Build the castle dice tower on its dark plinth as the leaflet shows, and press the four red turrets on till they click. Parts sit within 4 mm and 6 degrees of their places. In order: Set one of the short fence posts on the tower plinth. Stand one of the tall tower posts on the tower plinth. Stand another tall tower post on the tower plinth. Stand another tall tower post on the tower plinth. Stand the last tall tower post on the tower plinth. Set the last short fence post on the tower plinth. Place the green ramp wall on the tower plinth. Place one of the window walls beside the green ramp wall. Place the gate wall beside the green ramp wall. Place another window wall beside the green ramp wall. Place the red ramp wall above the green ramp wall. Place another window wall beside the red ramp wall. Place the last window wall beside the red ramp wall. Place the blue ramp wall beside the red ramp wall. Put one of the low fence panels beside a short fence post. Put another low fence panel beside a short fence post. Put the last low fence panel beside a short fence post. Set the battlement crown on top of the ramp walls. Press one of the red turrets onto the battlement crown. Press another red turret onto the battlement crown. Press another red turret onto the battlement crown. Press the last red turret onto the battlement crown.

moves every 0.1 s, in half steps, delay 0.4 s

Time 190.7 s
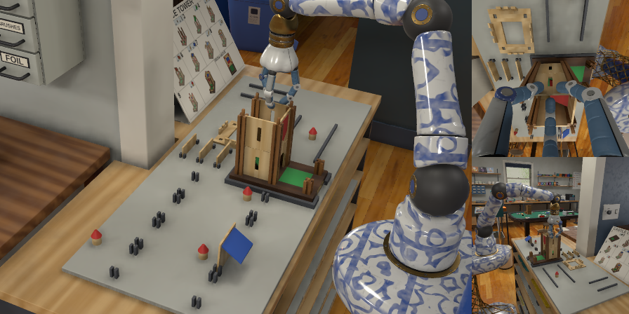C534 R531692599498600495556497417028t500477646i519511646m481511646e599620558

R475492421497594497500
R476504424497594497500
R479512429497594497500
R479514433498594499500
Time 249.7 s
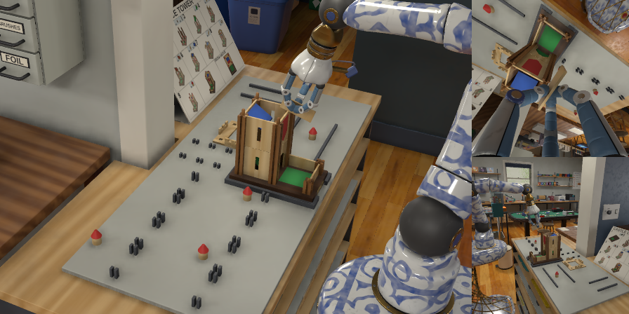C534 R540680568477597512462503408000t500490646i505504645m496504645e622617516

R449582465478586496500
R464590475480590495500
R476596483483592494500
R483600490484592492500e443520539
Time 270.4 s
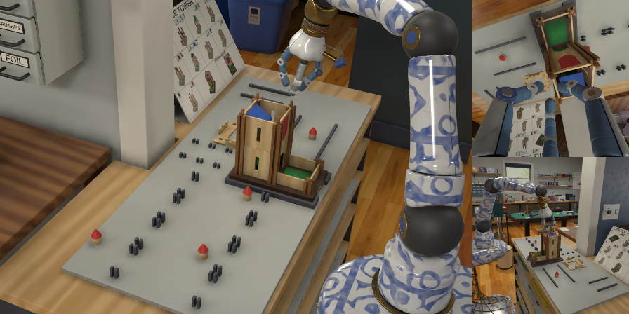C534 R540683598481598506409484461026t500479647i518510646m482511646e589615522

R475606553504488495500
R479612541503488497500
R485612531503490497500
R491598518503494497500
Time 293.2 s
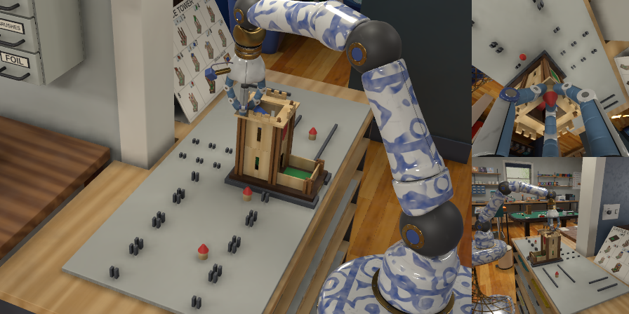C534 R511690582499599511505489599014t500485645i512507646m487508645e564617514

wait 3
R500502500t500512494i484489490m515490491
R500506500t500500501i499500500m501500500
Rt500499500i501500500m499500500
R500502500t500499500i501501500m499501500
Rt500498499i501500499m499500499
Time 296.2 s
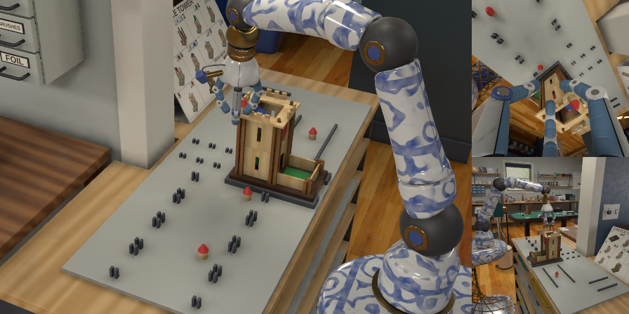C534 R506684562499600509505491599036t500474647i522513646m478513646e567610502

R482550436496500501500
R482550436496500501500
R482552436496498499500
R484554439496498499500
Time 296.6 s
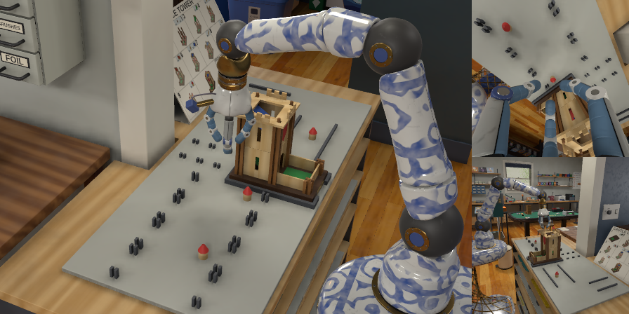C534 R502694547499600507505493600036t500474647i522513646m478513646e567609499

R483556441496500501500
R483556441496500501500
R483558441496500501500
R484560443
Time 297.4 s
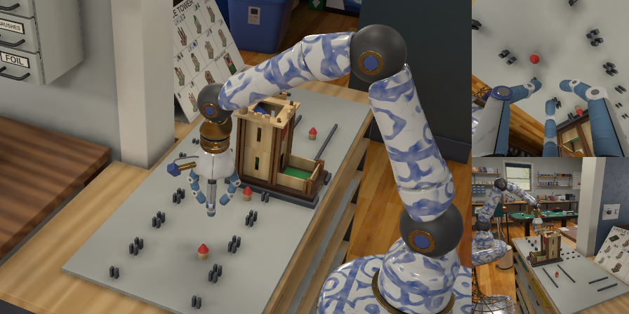C534 R495717521500600502505498600036t500474647i522513646m478513646e560611495

hold
R500498500499500502500
hold
hold
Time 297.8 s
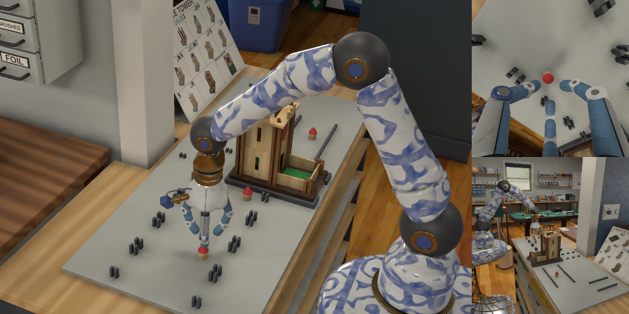C534 R492729511500600501505499600036t500474647i522513646m478513646e553615495

R500500500
hold
hold
R499518502498500499500
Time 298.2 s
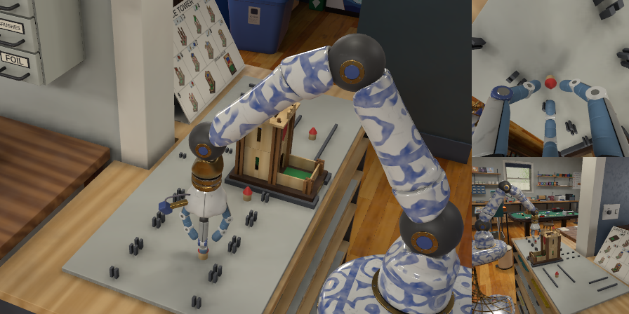C534 R492731511500600500505500600036t500474647i522513646m478513646e553615495

R499536502499500497500
R499542502
R500534500
R500520500
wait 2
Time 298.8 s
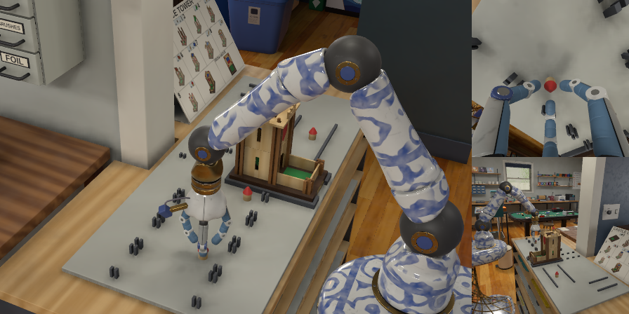C534 R492734511501600500505500600036t500474647i522513646m478513646e550617496

hold
R502500501t500505500i496497500m504498500
hold
R502500501t500505500m504498500
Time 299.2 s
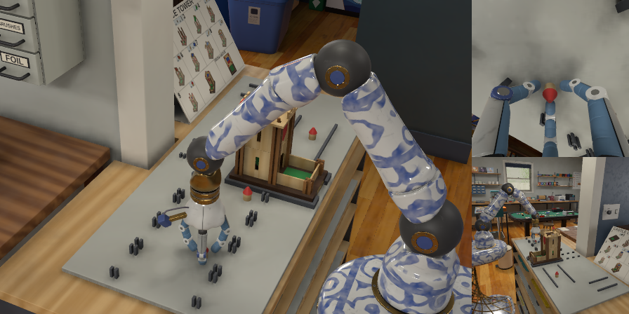C534 R492739511501600500505500600036t500474647i522513646m478513646e548619497

R502500501t500505500i496498500m504497500
Rt500505500i496498500m504497500
Rt500505500i496498500m504497500
Rt500505500i496498500m504498500
Rt500505500i495497500m504498500
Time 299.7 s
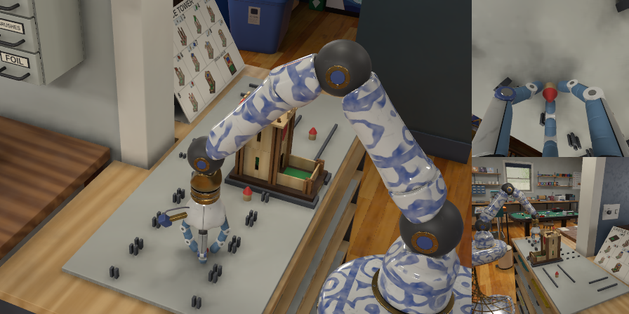C534 R492739511501600500505500600028t500478647i519511647m481511646e548619497

Rt500505498i493496497m507496497
R500498500t500514492i481489488m519489488
R500488500t500523485i471483477m529483478
R500474500t500525484i469482475m531483475
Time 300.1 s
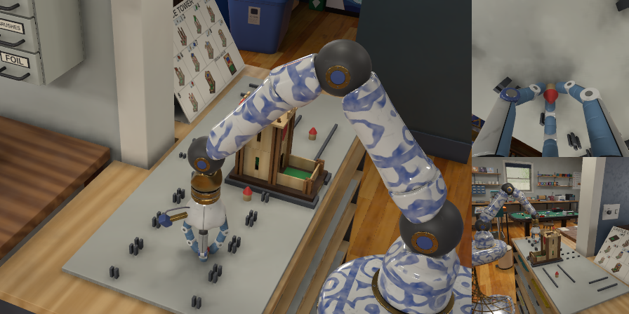C534 R492739511501600500505500600019t500484647i516509647m485509647e548619497

R500460500i470482476m530483476
R500452500t500523485
R500466500m530484477
hold
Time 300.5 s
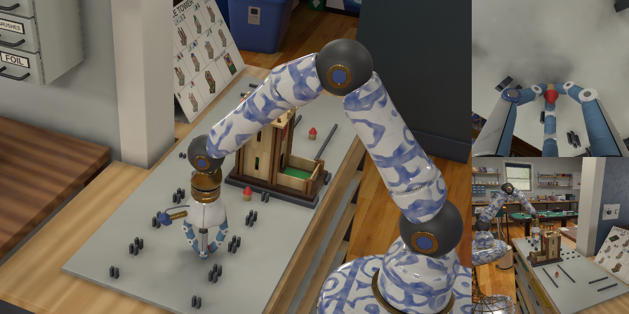C534 R492738511501600500505500600014t500486646i513508646m486507646e548618497

hold
hold
R514478520500502500500
R528456542500506500500
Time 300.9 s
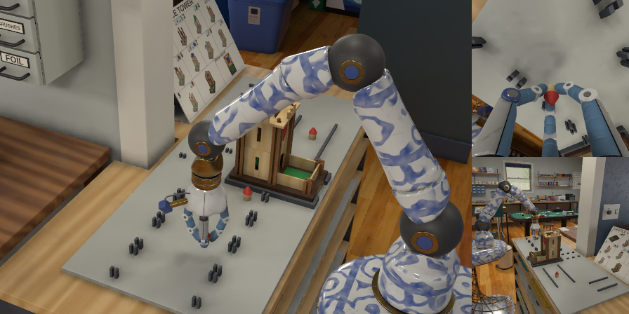C534 R492730511501600500505500600014t500487645i513508646m487507646e552615495

R540436561501512498500
R547426572501516498500
R548420579501520498500
R550420580501522496500
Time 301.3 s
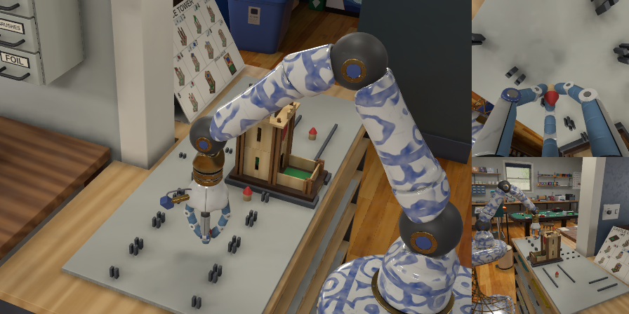C534 R494727514501600500506500600014t500487645i513508646m487507646e554615495

R550422580501522496500
R552422580503524497500
R553424583503524497500
R553426583503524497500
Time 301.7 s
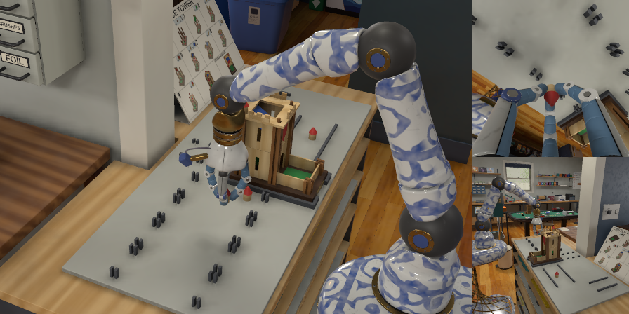C534 R503712529501600500518500598014t500487645i513508646m487507646e564610495

R553430585501524496500t500522487i470482476m531485477
R554432585501522496500
R556442588503520497500
R556454588503518497500e506508536
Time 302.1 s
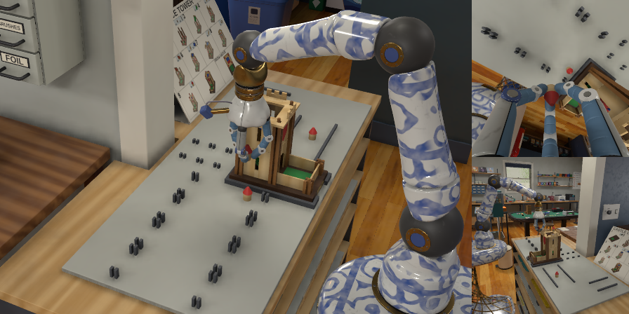C534 R514695546503600501535498594014t500487645i513508646m487507646e571607495

R546486574503514499500e502510537
R532516552501508498500
R516520527501504498500
hold
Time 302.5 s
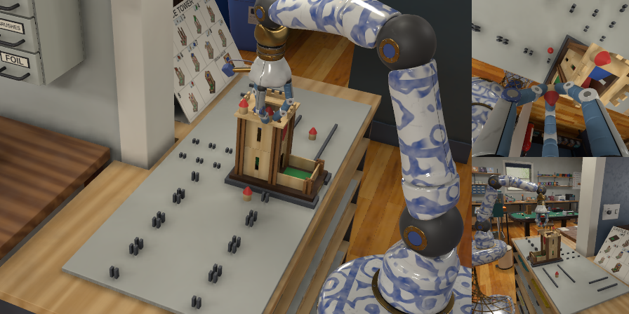C534 R526682564505600502549496587014t500487645i514508646m487507646e573608499

hold
R499500497502500501500
hold
hold
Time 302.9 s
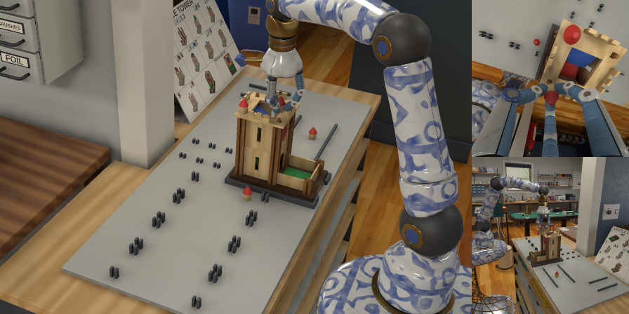C534 R532683574506600501554496584014t500487645i514508646m487507646e573610505

hold
R501504496
R500510494
R499516496
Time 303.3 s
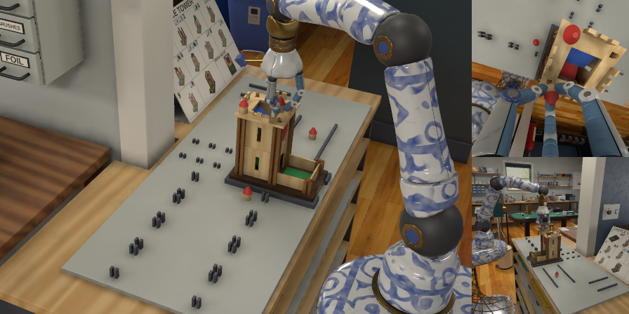C534 R532683573506600502554495584014t500487645i514508646m487507646e573609505

R499516497
R500510500
R500504500
hold
hold
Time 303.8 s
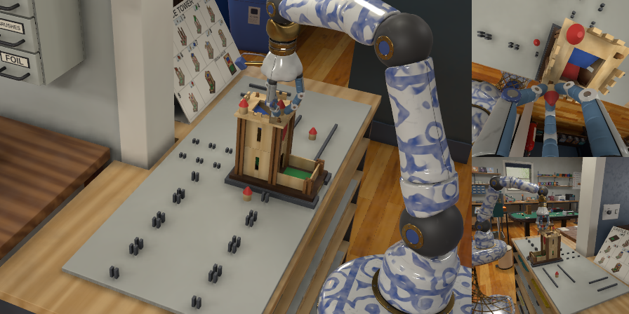C534 R532685572506600502554495584014t500487645i514508646m487507646e573609504

Ri470482475m531486477
hold
hold
R502500501499500497500
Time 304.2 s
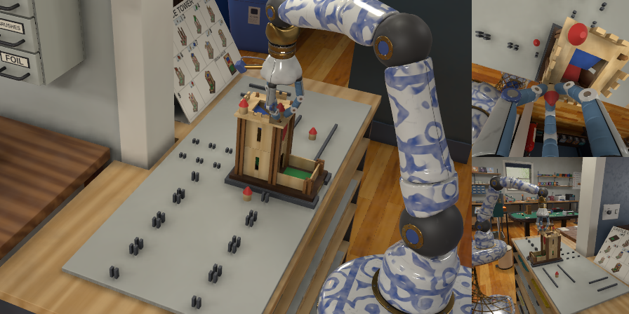C534 R532687572506600502554495584014t500487645i514508646m487507646e573609505

hold
R502504501
R502506501
R500508500
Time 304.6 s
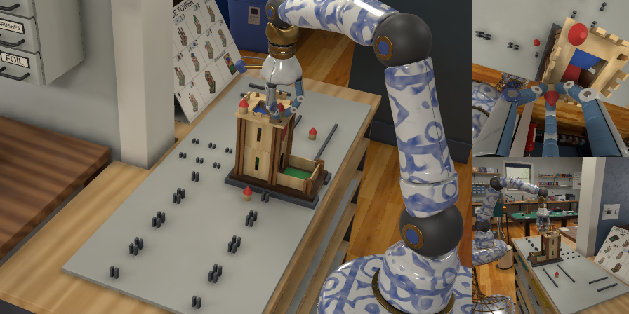C534 R532687572506600502554495584014t500487645i514508646m488508646e573609505

R500510500
R500508500
R500506500t500521488i469483475m530484477
hold
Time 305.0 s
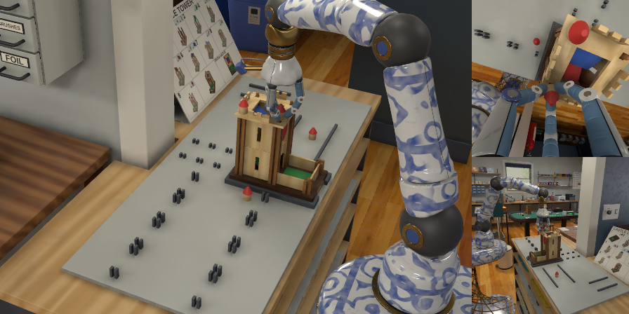C534 R532688573507600502554495584014t500487645i514508646m488508646e573610505

hold
hold
R500504500
R500510500
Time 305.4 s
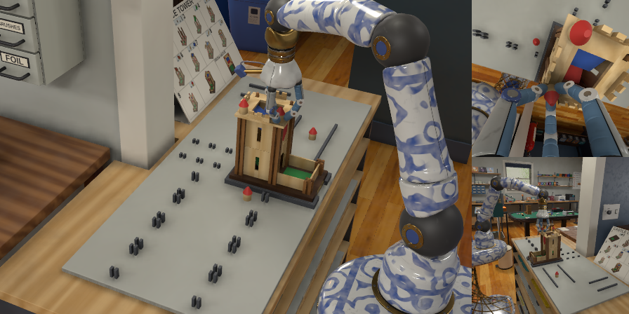C534 R532689573507600502554495584014t500487645i514508646m488508646e572610505

R500512500
R501512498
R500512500
R500512500499500497500
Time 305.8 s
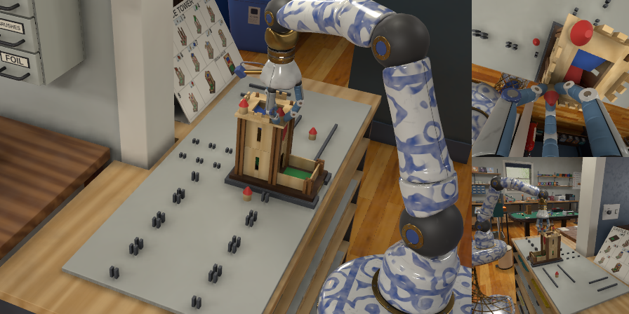C534 R532690573507600502554495584014t500486645i514508646m487508645e572610505

hold
hold
R502506501
R502500501
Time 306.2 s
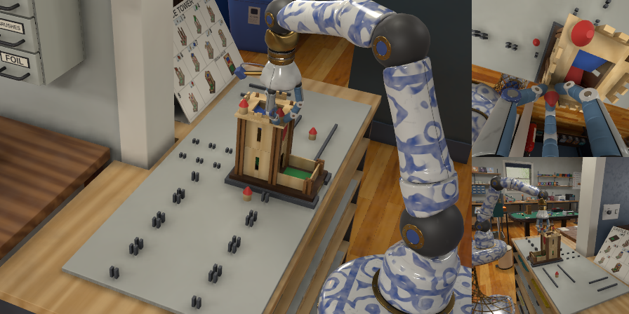C534 R532690572506600502554495584013t500487645i514508645m487507645e572610505

R502496501
R500494500
R500494500
hold
hold
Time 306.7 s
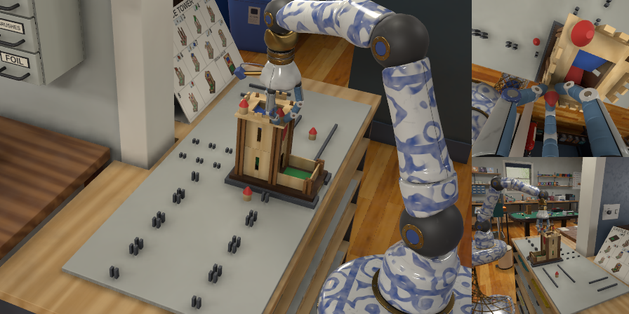C534 R532690572507600501554495584013t500487645i514508645m487507645e572610505

R500502500t500511495i482491490m517492491
R500506500t500501500i499500500m501500500
Rt500499500i501500500m499500500
Rt500498500i501500500m499501500
Rt500498499i501500499m499501499
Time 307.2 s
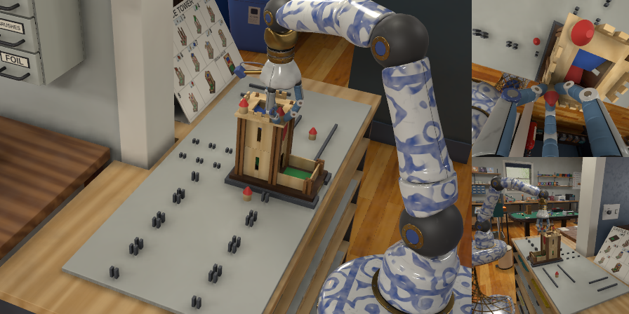C534 R532690572508600501554495584013t500486645i514508645m487507645e572610505

Rt500497499i501501499m498501499
Rt500492500i505503500m495503500
Rt500493501i506504501m495503501
Ri507504501
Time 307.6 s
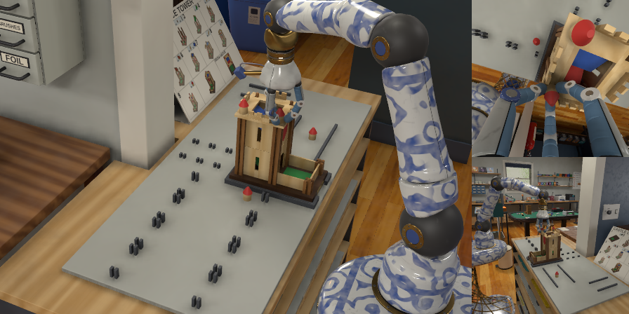C534 R532690572508600501554495584018t500485646i516509646m485508646e572610505

Ri506504501
Ri505503501
R500498500
R500484500
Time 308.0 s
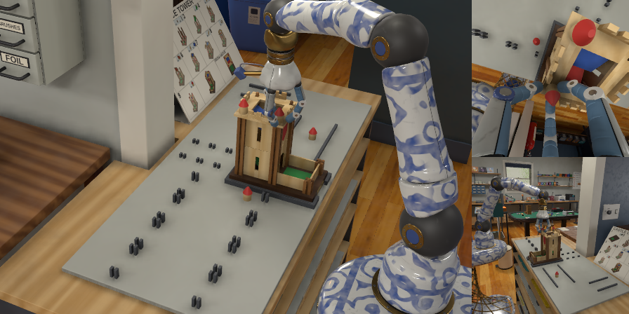C534 R532690572508600501554495584029t500477646i519511646m481511646e572610505

R498466499i501500501
R498448499i497498500
R498442499
R500450500
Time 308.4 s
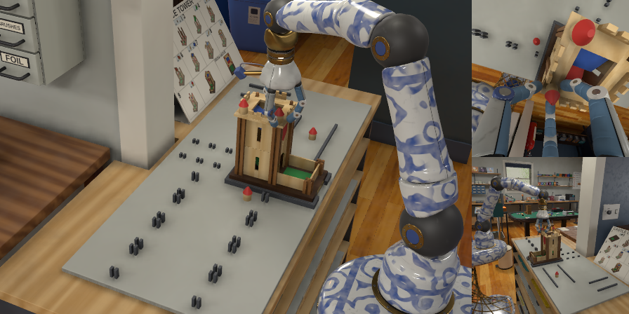C534 R532690572508600501554495584034t500477646i524514646m480511646e572610505

R500462500i498499500
R500478500
hold
hold
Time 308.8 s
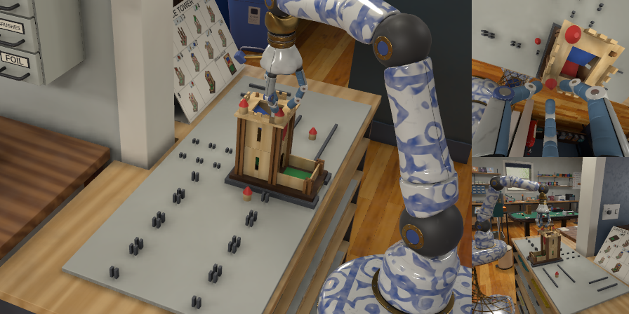C534 R531679572507600502554495584032t500477646i522513647m480511646e573609504

hold
hold
B500499500
B500493500
B500482500
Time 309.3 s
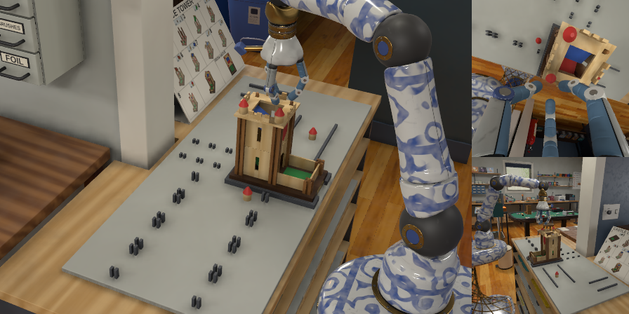C534 R531675572508600501554495584031t500477646i521512647m480511646e573609504

B499470501
B499461501
B499456501
B499455501
B499458501
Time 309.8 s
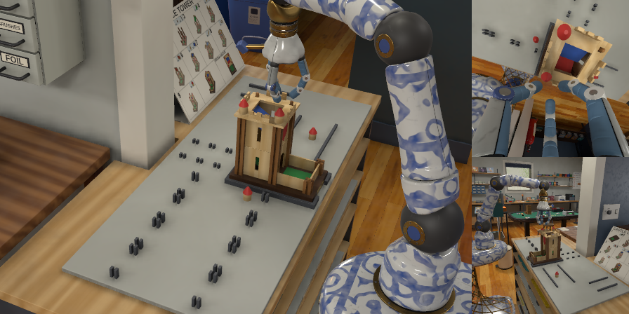C534 R533675576508600502554495584031t500476646i521512647m480511646e574609507

B499465501
B499476501
hold
hold
